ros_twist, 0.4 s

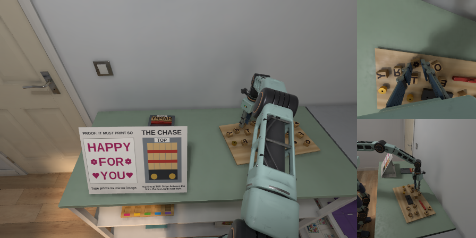R 682 -263 847, 5 -2 -100, 54 -84 4, 30. Base. Camera 1 133 1567, 71 -2 -71, -3 -100 0

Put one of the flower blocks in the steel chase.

twist: {linear: {x: 0.001, y: 0.000, z: 0.015}, angular: {x: 0.00, y: 0.00, z: 0.00}}
gripper: {position: 0.023}
cmd_vel: {linear: {x: 0.000, y: 0.000}, angular: {z: 0.000}}
